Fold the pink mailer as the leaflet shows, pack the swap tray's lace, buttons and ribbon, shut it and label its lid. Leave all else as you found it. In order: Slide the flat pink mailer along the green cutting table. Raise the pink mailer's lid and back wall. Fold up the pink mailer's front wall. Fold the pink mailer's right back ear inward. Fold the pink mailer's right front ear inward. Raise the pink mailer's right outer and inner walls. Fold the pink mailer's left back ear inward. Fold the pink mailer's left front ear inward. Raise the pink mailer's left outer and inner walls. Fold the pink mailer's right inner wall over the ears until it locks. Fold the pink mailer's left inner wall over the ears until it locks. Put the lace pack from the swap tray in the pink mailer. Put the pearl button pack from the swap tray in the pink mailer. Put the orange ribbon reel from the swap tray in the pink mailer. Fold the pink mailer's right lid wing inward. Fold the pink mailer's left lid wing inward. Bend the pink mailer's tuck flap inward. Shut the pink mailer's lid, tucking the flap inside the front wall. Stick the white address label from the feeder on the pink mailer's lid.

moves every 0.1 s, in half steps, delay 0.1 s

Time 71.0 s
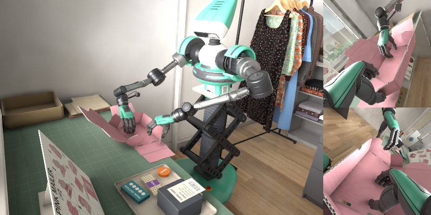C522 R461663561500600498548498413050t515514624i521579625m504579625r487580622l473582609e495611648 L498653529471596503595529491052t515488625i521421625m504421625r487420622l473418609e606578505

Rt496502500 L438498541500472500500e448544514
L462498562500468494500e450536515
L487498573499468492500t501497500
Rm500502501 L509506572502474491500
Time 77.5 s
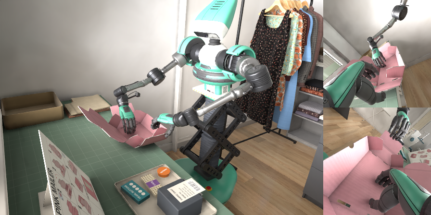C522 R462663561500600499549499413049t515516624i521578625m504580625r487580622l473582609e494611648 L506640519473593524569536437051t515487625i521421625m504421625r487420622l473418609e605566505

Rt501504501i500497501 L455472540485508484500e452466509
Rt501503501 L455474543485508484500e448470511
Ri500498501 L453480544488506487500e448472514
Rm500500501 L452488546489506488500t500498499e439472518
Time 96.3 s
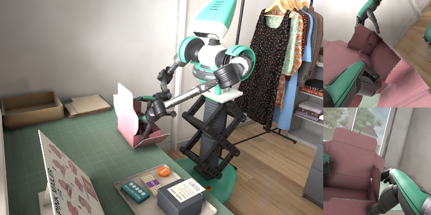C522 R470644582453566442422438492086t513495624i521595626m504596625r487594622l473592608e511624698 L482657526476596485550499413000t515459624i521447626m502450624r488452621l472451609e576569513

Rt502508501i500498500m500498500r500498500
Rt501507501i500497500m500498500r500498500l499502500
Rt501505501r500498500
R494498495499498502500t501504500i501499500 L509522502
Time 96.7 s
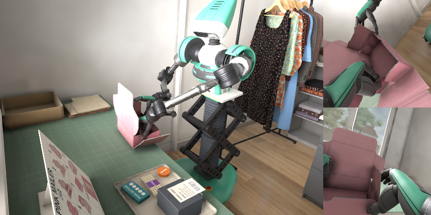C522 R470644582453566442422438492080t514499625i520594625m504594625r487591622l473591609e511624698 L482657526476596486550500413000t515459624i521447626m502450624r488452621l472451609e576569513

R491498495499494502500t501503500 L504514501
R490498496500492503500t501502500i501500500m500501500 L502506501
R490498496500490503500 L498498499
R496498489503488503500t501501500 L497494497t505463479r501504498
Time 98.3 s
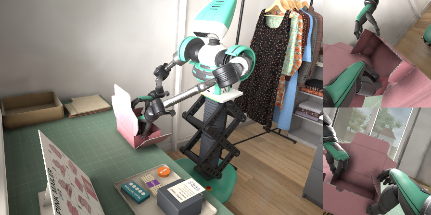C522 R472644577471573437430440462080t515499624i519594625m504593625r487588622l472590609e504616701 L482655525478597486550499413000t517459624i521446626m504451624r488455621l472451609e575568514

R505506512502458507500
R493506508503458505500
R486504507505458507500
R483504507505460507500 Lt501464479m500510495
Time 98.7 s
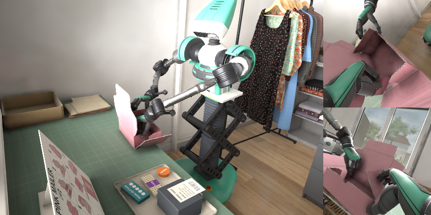C522 R473646579488572432448437442081t517499624i520595625m504593625r487588622l472590609e501608708 L482655525478597486549499413000t517459624i522446626m505450624r488454621l472451609e575568514

R483502507505460507500
R483502507505460507500
R485502502503460508500
R483502498504460511500t500499501i501501501m500503500r500509500l500508497
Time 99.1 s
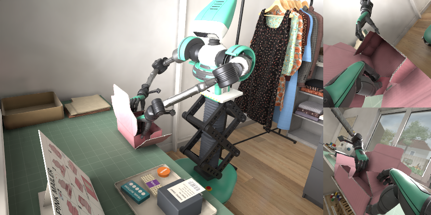C522 R471646580503574433469436429080t515500624i520595625m504593625r487588622l472590609e500607707 L482655525478597486549499413000t517459624i522446626m506450625r488454621l472451609e575568514

R481502494505462515500t500498500
R481502491504466520500t500498500
R488502492502478513500
hold
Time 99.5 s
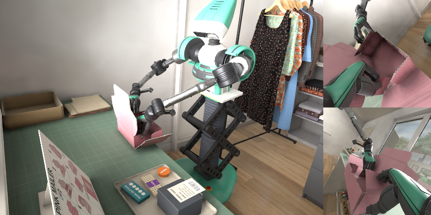C522 R467646579511576436495436423084t515498624i521596626m504596625r487597622l472597606e498609701 L482655525478597486549499413000t517459624i522446626m506450625r488454621l472451609e575568514

hold
R491500495501488508500 L500500500
R482500490504474517500
R476500487504466522500 Lt500464479m499511493
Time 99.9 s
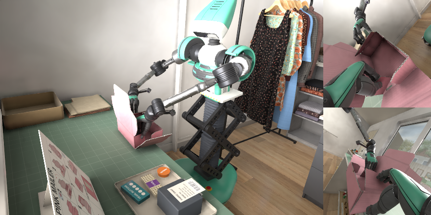C522 R466646579512577437503436423084t515497624i521597626m504596625r487597622l472597606e496610698 L482655525478597486549499413000t517459624i522446626m506450625r488454621l472451609e575568514

R476502487504466522500
R478502486507472525500
R478500483515478529500 Lm497512492
R479498482518482531500
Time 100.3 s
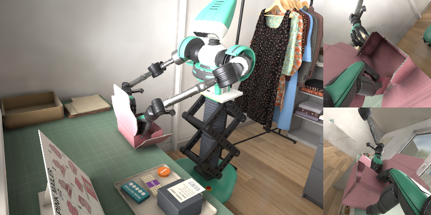C522 R462646577512581443529442424085t515497624i521597625m504596625r487597622l472597606e491608688 L482655525478597486549499413000t517459624i522446626m508450624r488454621l472451609e575568514

R477496480519484533500
R479498482518484534500i500498500 Lm500510494
R476498482518486534500e475468468
R479500482518484534500i499497500 Lm502508495
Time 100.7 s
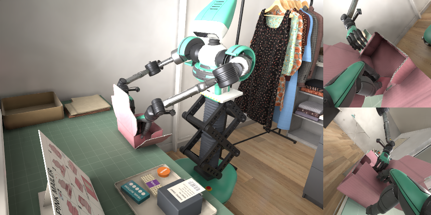C522 R457646573499589454550460423085t515497624i522598625m504596625r487597622l472597606e487603681 L482655525478597486549499413000t517459624i522446626m502451624r488454621l472451609e575568514

R478498483518486531500 Lm503507496r500502499
R486500488511490520500i499497501
Ri500497501 Lm500510494
Ri500497501
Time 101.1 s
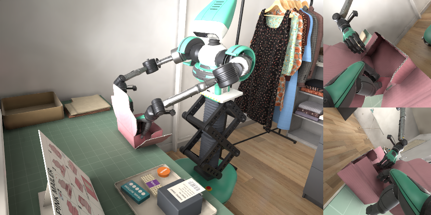C522 R453646571486591461562477425085t515497624i521597625m504596625r487597622l472597606e484600677 L482655525478597486549499413000t517459624i522446626m504450624r487454621l472451609e575568514

Lm502509495r501503499
Ri500496500 Lt500464479m503507496
R501504498500502503500t500505500i500494500m500495500r500496500l500496502
R504506498499502507500 Lm500510494
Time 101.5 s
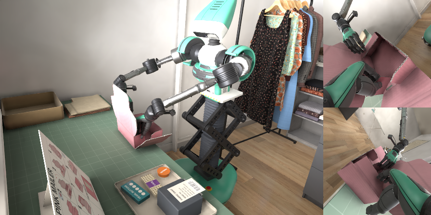C522 R453646571486591461562477425084t515497624i521596625m504596625r487597622l472597606e484600677 L482655525478597486549499413000t517459624i522446626m505450624r488454621l472451609e575568514

R507510498498502511500t500505500i500494500m500495500r500495500l500496502
R508510499497500513500t500505500i501494500m500495500r500495500l500496502
R510512498498500511500t500505500i501493500m500495500r500495500l500495501 Lm503507496
R510512498498502511500t500505500i501493501m500495500r500495500l500495501
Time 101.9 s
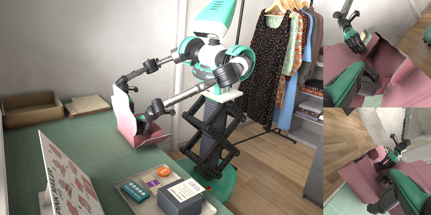C522 R454647570479589460562480424071t515505624i520592625m504589625r488590622l472591609e485600680 L482655525478597487549499413000t516459624i522446626m502450624r488454621l472451609e575568514

R508512497496502510500t500504500i501493501m500495500r500495500l500494500
R508510497495500512500t500504500i501494500m500495500r500495500l500495500 Lt499464480m500510495
R508512497497500513500t500504500m500495500r500495500l500495500 Lm500511494
R510512498497500513500t500504500i501495500m500495500r500495500l500495500
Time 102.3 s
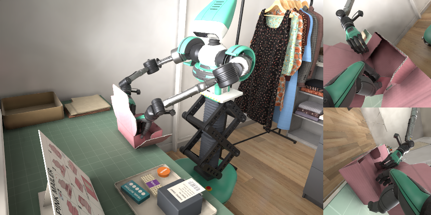C522 R456649569472586458563483424059t515510624i520585625m504582625r488584622l472583609e486601682 L482655525478597487549499413000t516459624i522446626m503450624r488454622l472451609e575568514

R510512498498502511500t500504500i501495500m500495500r500495500l500495500 Lm503507496
R510512498498502511500t500504500i501495500m500495500r500495500l500495500
R508512497498500511500t500504500i501500500m500495500r500495500l500495500 Lt499464479m502509495
R508512497498500511500t500504500m500495500r500495500l500495500 Lm500511494
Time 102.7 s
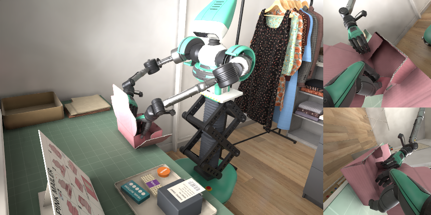C522 R457651569464583457563487423048t515515624i521580625m504576625r488577622l472576609e486602684 L482655525478597486549499413000t516459624i522446626m505450624r488454622l472451609e575568514

R507512498498502511500t500504500m500495500r500495500l500495500
R504510501498504511500t500504500m500495500r500495500l500495500
R503510503501504511500t500499500m500495500r500495500l500495500 Lm501509495r501503498
R500510503501504511500t501507499i500496500m500498499r500499500l500502500e498492506
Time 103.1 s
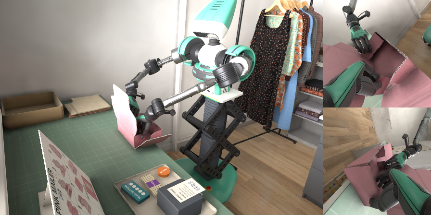C522 R458652568457579456563491423044t514518625i521582625m504571626r488571622l472570609e487602685 L482655525478597486549499413000t516459624i522446626m503450624r488454621l472451609e575568514

R500512503502504513500t501508499
R499510504501504511500t501508499i500496500m500498499
R500512503501504511500t501507499i500495500m500497499r500499500l501500500
R499512502501504511500t502507499i500494500m500496499l500499500
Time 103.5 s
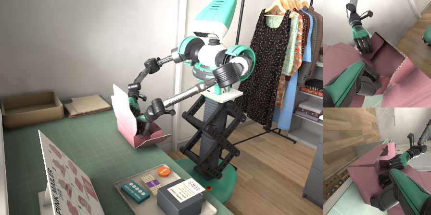C522 R458654569450576458561496421038t514522624i521580625m504569625r488570622l472572609e487601687 L482655525478597486549499413000t516459624i522446626m503450624r488454621l472451609e575568514

R499512502502504513500t502508499i500494500m500496500l500498500
R499510502501504511500t502509499i500494500m500496500r500498500l500498500
R500508503501504508500t501510498i500494499m500496499l500498500
R497506503500502506500t502511498i500494499m500495499r500497500l500497500
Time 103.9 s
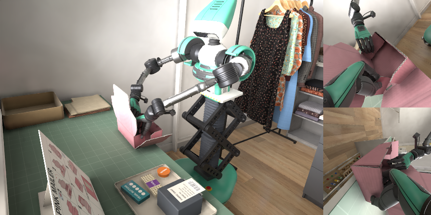C522 R457656570443571460559501419031t514525624i521575625m504566625r488568622l472570609e487602687 L482655525478597486549499413000t516459624i522446626m503450624r488454621l472451609e575568514

R496504505500502503500t502512498i500494499m500495499
R496504505t503512497i500494499m501495499r500498500l500498500
R497502503500502503500t503513497i500493499m501494498r500498500l500498500
R497502503t503513497i499493499m500493498r500498500l500498500
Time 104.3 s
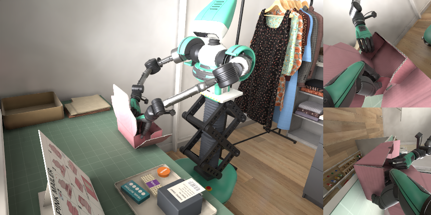C522 R456656571441570460558503418022t514530623i521571624m504563625r488565622l472567609e488603688 L482655525478597486549499413000t516459624i522446626m503450624r488454621l472451609e575568514

R499502504t503513497m500493498r500498500l500498500
R499502504499500502500t503514496i500494499m500493498r500498500l500498500
R499502504t504514496i500494499m500492498r500498500l500497500 Lt498464480r500502499
R496502505t504515495i500493498m500490497r500498500
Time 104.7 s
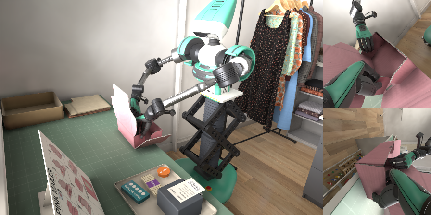C522 R456656571439569460557504418016t514533623i521567624m504562625r488563622l472565609e488603689 L482655525478597486549499413000t516459624i522446626m503450624r488454621l472451609e575568514

R496502505497500500500t504517495i500491498r500498500l500498500
R496500505494502498500t504518494i500491498m501489496r500498500
R497498503490502494500t504519493i500490498l500499500 Lt498464479r501504498
R497498503488500492500t504520492i500489497m501487495r500498500l500499500
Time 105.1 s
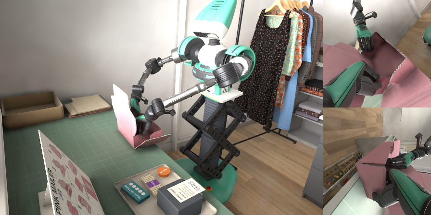C522 R456656572440568459557501418015t514534623i521566624m504561625r488560622l472562609e488602690 L482655525478597487549499413000t516459624i522446626m503450624r487453622l472451609e575568514

R497496503488500492500t504522492i499489497l500498500
R497496503490500494500
R497496500491500495500t505524491i499488497m501485494r500499500
R498496499t506525490i500487496m501484493r500495498l500499500
